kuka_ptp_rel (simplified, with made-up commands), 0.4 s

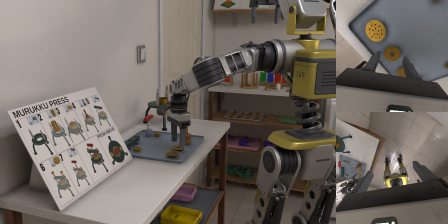R joints 152 5 -125 62 -26 103 -135, 401 -44 504, 0 0 -100, 0 -100 0, 110. L joints 95 130 -120 130 -110 72 -79, 145 465 44, 0 0 -100, 99 15 0, 62. Torso joints 467. Base. Camera -1138 888 486, 93 -28 -23, -29 -96 0

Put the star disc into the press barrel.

L: PTP_REL {A1 0.08, A2 -0.92, A3 -2.52, A4 -1.06, A5 -1.39, A6 -2.13, A7 0.56}
